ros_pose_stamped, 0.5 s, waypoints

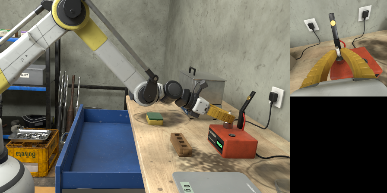R 160 -846 1009, -1 -94 -34, -100 0 0, 14. Camera -740 -381 1297, 96 -14 -23, -13 -99 8
pose: {position: {x: 0.1596, y: -0.8457, z: 1.0090}, orientation: {x: 0.578, y: -0.579, z: 0.405, w: 0.408}}
gripper: {position: 0.0135}

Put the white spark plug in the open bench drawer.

pose: {position: {x: 0.1592, y: -0.8463, z: 1.0224}, orientation: {x: 0.578, y: -0.580, z: 0.404, w: 0.409}}
gripper: {position: 0.0088}
